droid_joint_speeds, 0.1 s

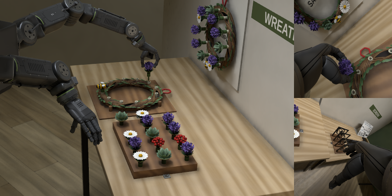R joints 116 23 -117 115 -113 69 -77, 499 -33 207, -1 0 -100, 100 -7 0, 81, tips 13 -10 103, 18 89 104, 3 90 105, -11 90 102, -24 88 86. L joints 24 96 -62 53 125 -28 -9, 322 796 102, 0 0 -100, -72 -69 0, 41, tips 6 -8 104, 20 -61 105, 5 -63 106, -8 -36 47, -18 -35 42. Torso joints 767. Base. Camera 1197 -1110 957, -38 82 -44, 90 43 3

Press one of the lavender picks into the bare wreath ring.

[0.00, 0.00, 0.00, 0.00, 0.00, 0.00, 0.00, 0.00, 0.000, 0.000, 0.000, 0.000, 0.000, 0.000, 0.000, 0.000, 0.000, 0.000, 0.000, 0.000, 0.000, 0.000, 0.000, 0.00, -0.10, 0.02, -0.08, -0.05, 0.01, 0.00, 0.68, 0.029, 0.000, 0.004, 0.000, 0.000, 0.000, 0.000, 0.000, 0.000, 0.000, 0.000, 0.000, 0.000, 0.000, 0.000, 0.000, 0.000, 0.000, 0.00]
